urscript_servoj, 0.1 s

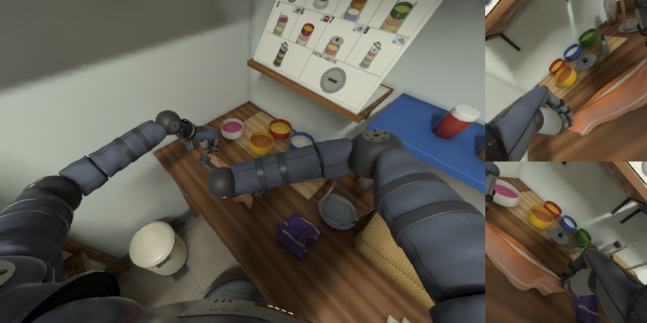R joints 78 0 -109 99 49 -105 140, 444 30 137, 5 -4 -100, 80 -60 6, 0, tips 15 40 125, 22 51 126, 4 50 125, -12 47 122, -27 49 109. L joints 45 44 -52 87 71 -53 -18, 593 196 133, 3 -4 -100, -68 73 -5, 0, tips 15 -38 125, 22 -52 126, 4 -52 126, -13 -47 122, -28 -49 109. Torso joints 791. Base. Head 8 52. Camera 124 11 695, 61 9 -79, 14 -99 0
servoj([1.3637, -0.0011, -1.8978, 1.7266, 0.8614, -1.8403, 2.4472]) # right
rq_move(255) # right
set_thumb([0.015, 0.040, 0.125]) # right
set_index([0.022, 0.051, 0.126]) # right
set_middle([0.004, 0.050, 0.125]) # right
set_ring([-0.012, 0.047, 0.122]) # right
set_little([-0.027, 0.049, 0.109]) # right
servoj([0.7917, 0.7631, -0.9142, 1.5211, 1.2409, -0.9257, -0.3187]) # left
rq_move(255) # left
set_thumb([0.015, -0.038, 0.125]) # left
set_index([0.022, -0.052, 0.126]) # left
set_middle([0.004, -0.052, 0.126]) # left
set_ring([-0.013, -0.047, 0.122]) # left
set_little([-0.028, -0.049, 0.109]) # left
set_torso([0.791])
set_base([0.000, 0.000, 0.0000])
set_head([0.1403, 0.9079])

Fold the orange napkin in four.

servoj([1.3948, 0.0144, -1.9068, 1.7577, 0.8457, -1.8655, 2.4359]) # right
set_thumb([0.016, 0.057, 0.119]) # right
set_index([0.020, 0.040, 0.122]) # right
set_middle([0.004, 0.046, 0.123]) # right
servoj([0.7909, 0.7655, -0.8908, 1.5424, 1.2425, -0.9024, -0.2956]) # left
set_thumb([0.017, -0.057, 0.119]) # left
set_index([0.020, -0.041, 0.122]) # left
set_middle([0.005, -0.046, 0.123]) # left
set_base([0.000, 0.000, 0.0003])
set_head([0.1423, 0.9080])
